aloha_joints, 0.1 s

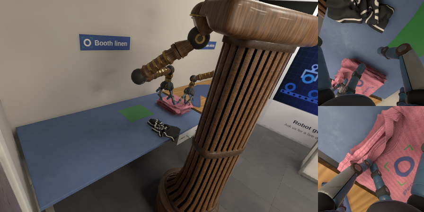R joints 35 59 -112 72 72 -59 21, 660 -147 912, -6 12 -99, 91 42 0, 0, tips 0 -9 183, 144 0 159, 0 9 183, -145 0 158. L joints 67 50 -112 117 45 -93 -18, 496 201 1047, 0 1 -100, -25 97 1, 51, tips 0 35 179, 146 0 157, 0 -35 179, -146 0 158. Torso joints 667. Base. Camera -797 789 1703, 82 -34 -47, -31 -94 14
[1.175, 0.869, -1.959, 2.050, 0.782, -1.616, -0.314, 0.26, 0.000, 0.035, 0.179, 0.146, 0.000, 0.157, 0.000, -0.035, 0.179, -0.146, 0.000, 0.158, 0.618, 1.038, -1.960, 1.258, 1.264, -1.030, 0.363, 0.00, 0.000, -0.009, 0.183, 0.144, 0.000, 0.159, 0.000, 0.009, 0.183, -0.145, 0.000, 0.158, 0.667, 0.000, 0.000, 0.000]

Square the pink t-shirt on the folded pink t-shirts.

[1.175, 0.869, -1.959, 2.050, 0.782, -1.616, -0.314, 0.26, 0.000, 0.035, 0.179, 0.146, 0.000, 0.157, 0.001, -0.036, 0.179, -0.146, 0.000, 0.158, 0.659, 1.047, -1.976, 1.315, 1.248, -1.040, 0.384, 0.00, 0.000, 0.030, 0.152, 0.136, 0.000, 0.165, 0.000, -0.048, 0.137, -0.137, 0.000, 0.165, 0.667, 0.000, 0.000, 0.000]
